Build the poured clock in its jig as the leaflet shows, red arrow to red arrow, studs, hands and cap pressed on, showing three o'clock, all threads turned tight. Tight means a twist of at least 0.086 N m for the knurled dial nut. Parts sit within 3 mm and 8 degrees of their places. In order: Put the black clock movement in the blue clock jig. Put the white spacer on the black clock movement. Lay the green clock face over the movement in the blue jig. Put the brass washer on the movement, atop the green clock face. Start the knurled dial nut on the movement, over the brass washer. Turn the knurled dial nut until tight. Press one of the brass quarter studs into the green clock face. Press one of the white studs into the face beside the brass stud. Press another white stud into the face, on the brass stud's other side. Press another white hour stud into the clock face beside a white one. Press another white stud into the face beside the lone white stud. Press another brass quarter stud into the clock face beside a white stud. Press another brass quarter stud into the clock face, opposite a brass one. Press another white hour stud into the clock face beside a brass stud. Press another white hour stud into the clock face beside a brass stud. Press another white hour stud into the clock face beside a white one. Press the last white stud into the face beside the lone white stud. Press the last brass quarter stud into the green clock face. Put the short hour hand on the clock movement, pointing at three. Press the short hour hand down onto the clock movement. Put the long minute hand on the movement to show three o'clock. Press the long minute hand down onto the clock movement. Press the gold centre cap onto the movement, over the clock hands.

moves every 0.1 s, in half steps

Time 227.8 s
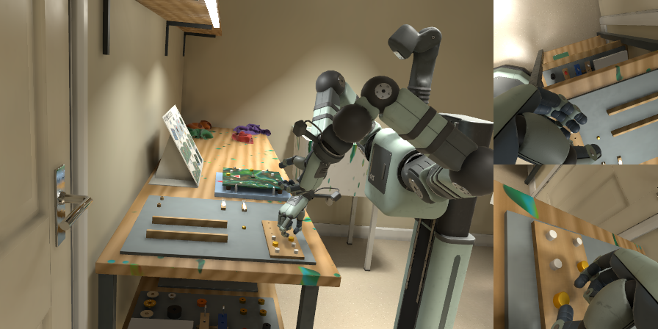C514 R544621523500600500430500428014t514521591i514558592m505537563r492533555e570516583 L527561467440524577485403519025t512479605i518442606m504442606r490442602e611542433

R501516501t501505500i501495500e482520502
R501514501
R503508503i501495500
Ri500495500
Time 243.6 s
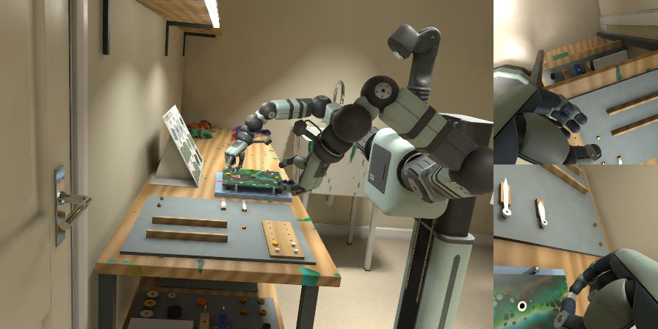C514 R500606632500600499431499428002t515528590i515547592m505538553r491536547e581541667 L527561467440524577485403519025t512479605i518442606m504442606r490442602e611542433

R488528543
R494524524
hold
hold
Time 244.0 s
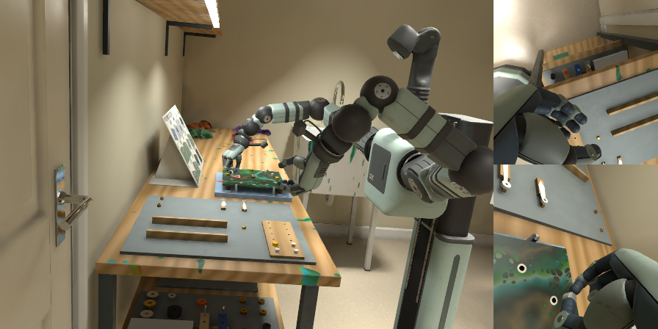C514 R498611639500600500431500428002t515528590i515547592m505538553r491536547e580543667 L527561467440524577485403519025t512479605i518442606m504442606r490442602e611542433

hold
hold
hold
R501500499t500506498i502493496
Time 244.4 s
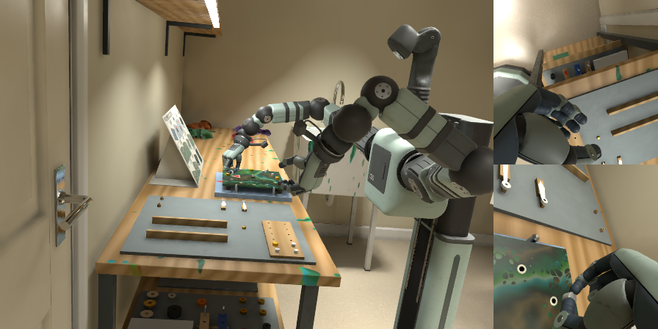C514 R498611639500600500430500428002t515528590i515547592m505538553r491536547e580543667 L527561467440524577485403519025t512479605i518442606m504442606r490442602e611542433

hold
R501498499
hold
R503498500
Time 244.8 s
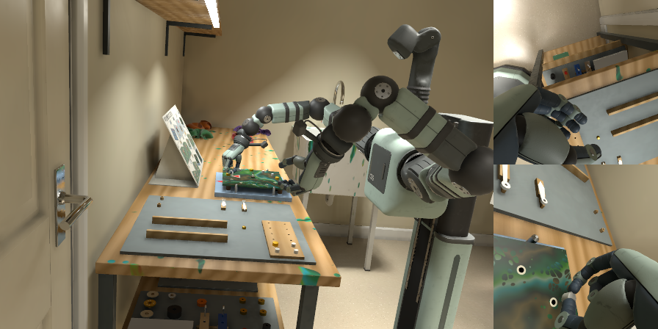C514 R498611638500600500431500428002t514528590i517547592m505538553r491536547e580543667 L527561467440524577485403519025t512479605i518442606m504442606r490442602e611542433

R503500500
R503506500499500501500
R504512498
R504514498499500501500
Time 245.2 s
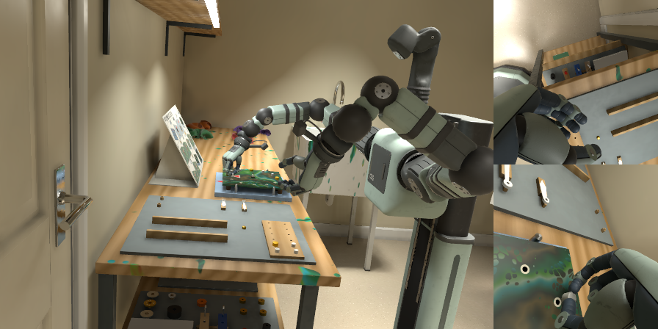C514 R498613638499600499431499428002t514528590i517547592m505538553r491536547e580544667 L527561467440524577485403519025t512479605i518442606m504442606r490442602e611542433

R503514500
R501510501
R501506501
R503504500
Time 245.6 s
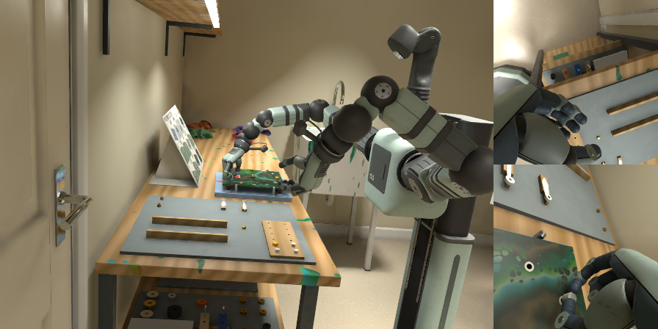C514 R498615638499600499431498428002t514528590i517547592m505538553r491536547e580545667 L527561467440524577485403519025t512479605i518442606m504442606r490442602e611542433

hold
hold
Rt503512494i501488492m500500501r500500501
R503504500t504519489i503482486
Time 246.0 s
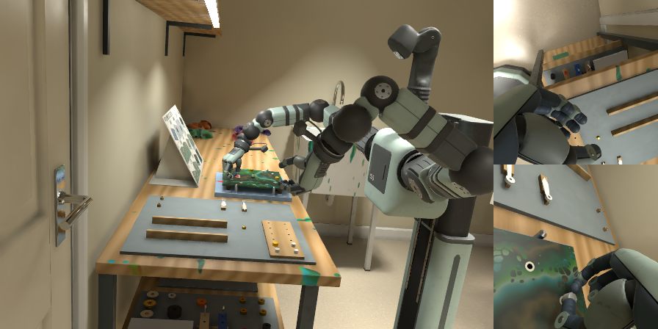C514 R498615638499600499431498428002t515528590i516547592m505538554r491536547e580545667 L527561467440524577485403519025t512479605i518442606m504442606r490442602e611542433

R503510500t505522486i504480483
R503514500t504523485i505479483m500500499
R503516500r500500499
R503520500
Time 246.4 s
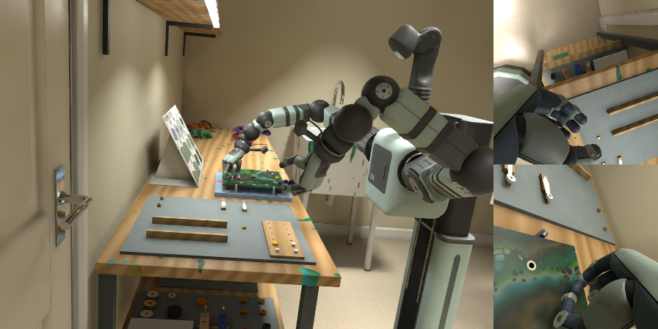C514 R498615638498600499430498428002t515527590i516547591m505538553r491536547e580546668 L527561467440524577485403519025t512479605i518442606m504442606r490442602e611542433

Rt503523486
hold
R504506501
R501500501
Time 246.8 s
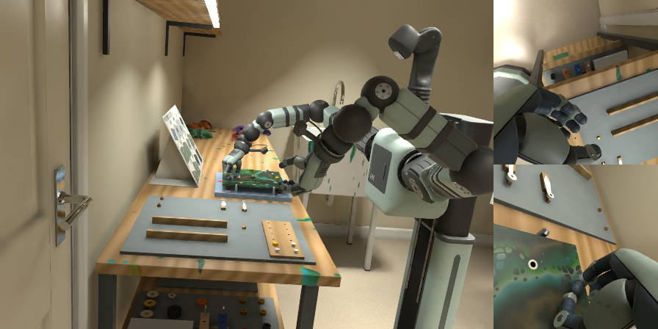C514 R498616638498600499430498428002t515528591i516547592m505538553r491536547e580546667 L527561467440524577485403519025t512479605i518442606m504442606r490442602e611542433

hold
hold
R503500500t502518490i504483488
R503498500t501507497i501494496
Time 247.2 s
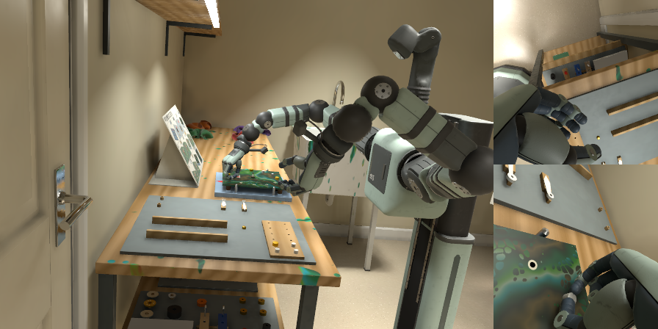C514 R498616638499600499431498428002t515528591i515547592m505538553r491536547e580546667 L527561467440524577485403519025t512479605i518442606m504442606r490442602e611542433

Rt500499500i500500499
R503492500i500501500
R505472494t500498500i500501500
R509452481t500499500
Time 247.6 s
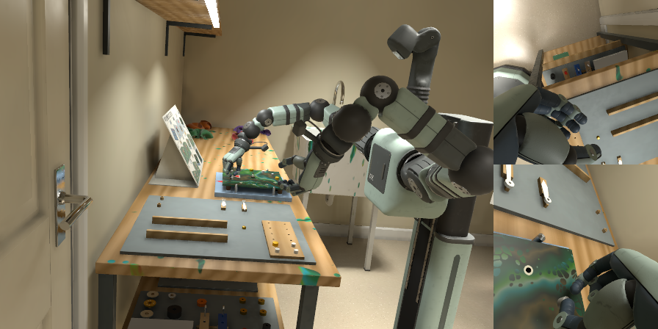C514 R499612637499600499431498428004t515526591i515548592m505538553r491536547e581545668 L527561467440524577485403519025t512479605i518442606m504442606r490442602e611542433

R520450451t500498500i500504500m500499503r500499503
R530460422t499495500i499507500m500500505r501498505
R537476409i499507500m500500505r501498506e504490498
R539490403t499498500i499505500m500500505r500499505e494496495
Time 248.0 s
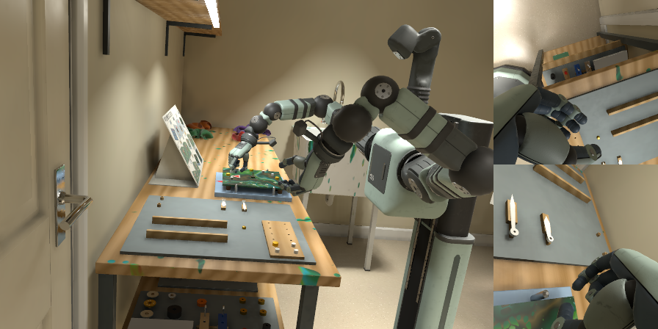C514 R505605620498600499430498428011t514522591i515555592m505537558r492534552e583541668 L527561467440524577485403519025t512479605i518442606m504442606r490442602e611542433

R538498402m500500504
R538498402m500499504r500500502
R539500400
R539498400
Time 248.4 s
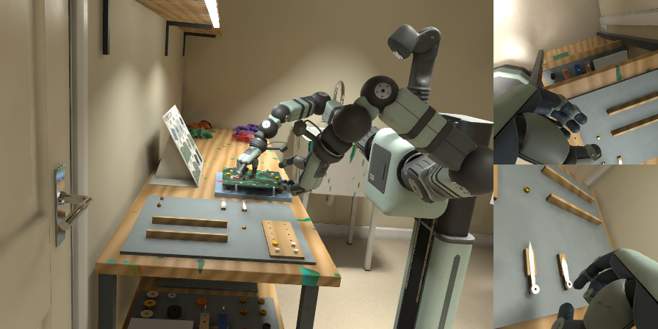C514 R513605598499600499430499428011t514522591i514556592m505536562r492534555e579538664 L527561467440524577485403519025t512479605i518442606m504442606r490442602e611542433

R539500400
R539498400
R539498400e458480443
R538498402e457480437
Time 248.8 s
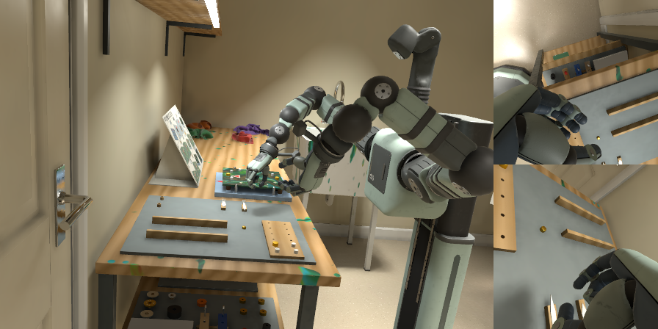C514 R522605576499600499430499428011t514522591i514556592m505536562r492534555e571532653 L527561467440524577485403519025t512479605i518442606m504442606r490442602e611542433

R539500403501500499500e458476427
R541500402
R541498402
R538498402
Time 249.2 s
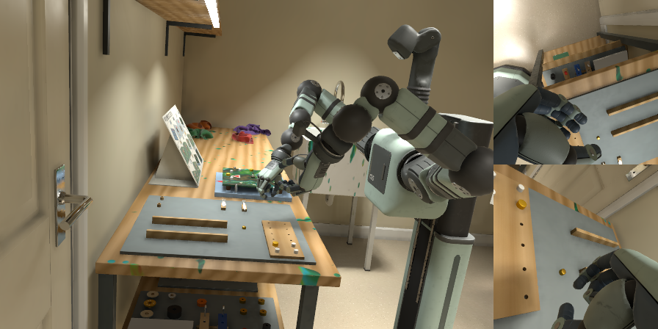C514 R530605554500600500430500428011t514522591i514556592m505536562r492534555e563526635 L527561467440524577485403519025t512479605i518442606m504442606r490442602e611542433

R538498402
R539500403
R539498403e487496402
R539500403
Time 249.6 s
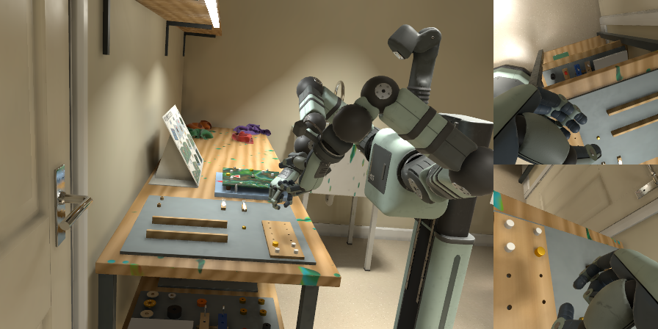C514 R538605532500600500430500428011t514522591i514556592m505536562r492534555e559523613 L527561467440524577485403519025t512479605i518442606m504442606r490442602e611542433

R537512409
R533522419
R525536439
R518546459
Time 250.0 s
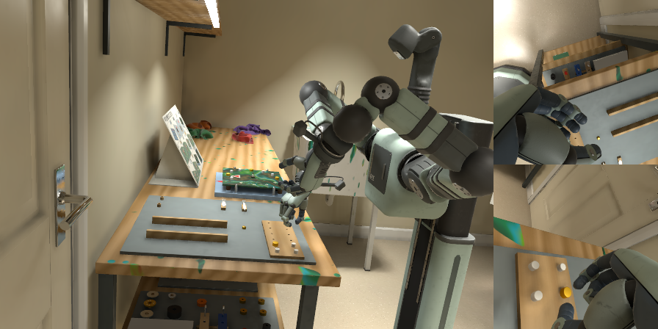C514 R544611515500600500430500428011t514522591i514556592m505536562r492534555e559525593 L527561466440524577485403519025t512479605i518442606m504442606r490442602e611542433

R510552480499500499500
R507548493
R504528498
R501508501
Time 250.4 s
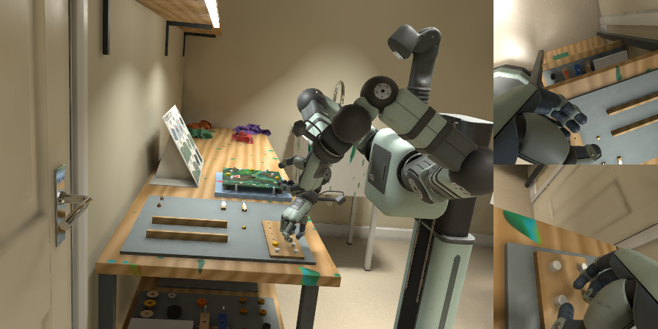C514 R545620513500600500430500428011t514522591i514556592m505536562r492534555e558531587 L527561467440524577485403519025t512479605i518442606m504442606r490442602e611542433

hold
hold
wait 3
R502498504
hold
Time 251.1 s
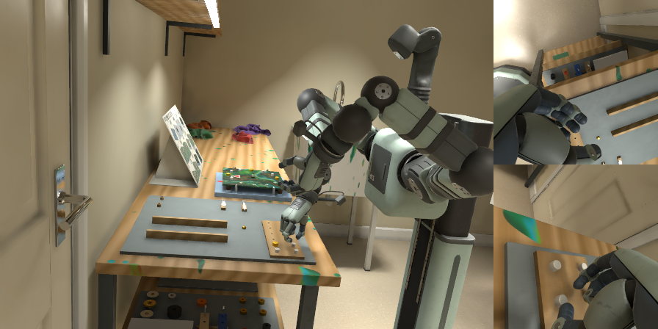C514 R545620513500600500430500428011t514522591i514556592m505536562r492534555e558531588 L527561467440524577485403519025t512479605i518442606m504442606r490442602e611542433

hold
hold
R501508501
R500516500t500502500i500498500
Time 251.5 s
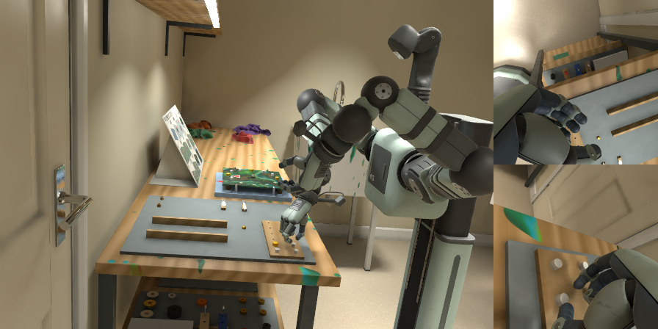C514 R545621513500600500430500428011t514523591i514556592m505536562r492534555e557531587 L527561467440524577485403519025t512479605i518442606m504442606r490442602e611542433

R500516500t501505500i501495500
R501514501i501495500
R503508503t500503500i501495500
Ri501495500
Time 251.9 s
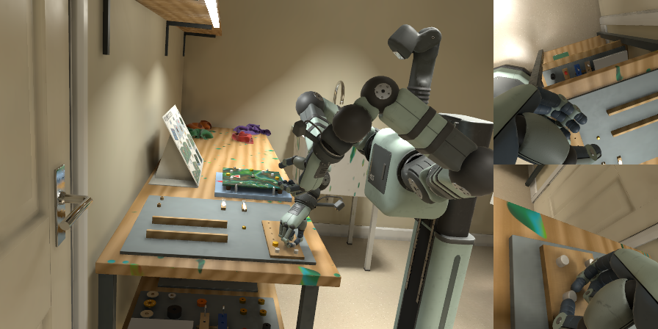C514 R545623513500600500430500428003t515527591i515551592m505536562r492534555e557533587 L527561467440524577485403519025t512479605i518442606m504442606r490442602e611542433

Rt500501500i501495500
Ri500494500
Rt500500499i500498499
Rt500503498i500497497m500500498r500500498
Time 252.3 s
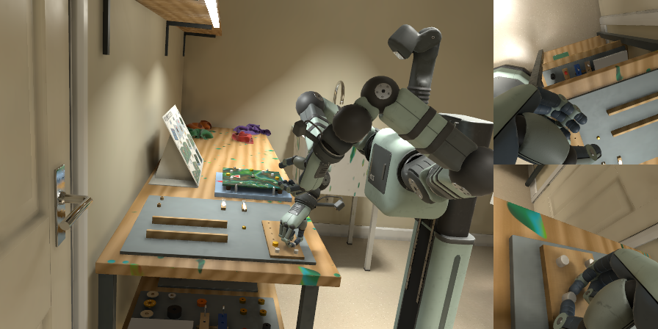C514 R545623513500600500430500428003t514526591i515547592m505536562r492534555e557533587 L527561467440524577485403519025t512479605i518442606m504442606r490442602e611542433

Rt501506497i501496496m500500497
Rr500500497
R501498501t501507497i501494497m500500497
R501488501m500500497r500500498
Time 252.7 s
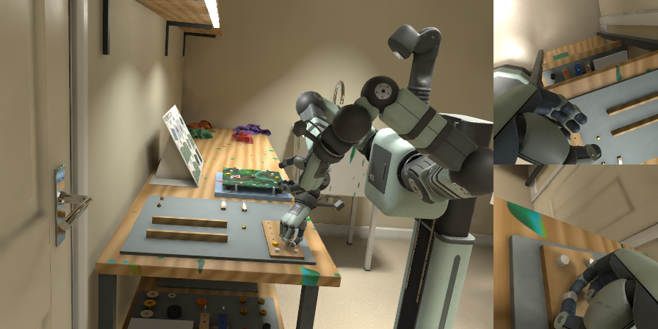C514 R545623513500600500430500428002t515527590i516547591m506536559r492534552e557533587 L527561467440524577485403519025t512479605i518442606m504442606r490442602e611542433

R501474501r500500498e502492507
R503456503m500500497r500500498
R505440507
R502432531m500500497r500500498
